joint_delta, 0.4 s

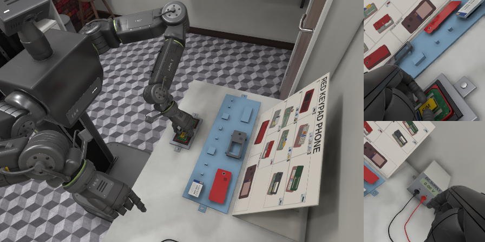R joints -13 122 26 120 95 -56 49, 474 -287 239, 0 0 -100, 100 0 0, 61, tips 13 -11 103, 13 89 104, 5 37 63, -9 34 56, -18 33 50. L joints 101 31 -117 123 47 -71 103, 468 62 18, 0 0 -100, -100 4 0, 4, tips 15 -26 90, 15 -49 92, 5 -36 59, -8 -35 52, -18 -33 48. Torso joints 611. Camera 702 -399 760, -28 55 -78, 93 37 -7

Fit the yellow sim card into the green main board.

R500500500500500500500501t500500500i500500500m500500500r500500500l500500500 L498500499497497506494498t501499500i500501499m500500500r500500500l500500500
